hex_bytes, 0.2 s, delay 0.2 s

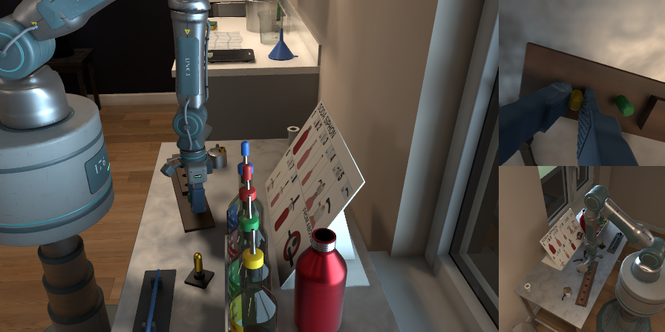R -147 681 984, -1 100 0, -26 0 96, 14. Base. Camera 707, -1 50 87, 100 1 0

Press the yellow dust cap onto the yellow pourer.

7F97AC6C5800800800FEA800800800
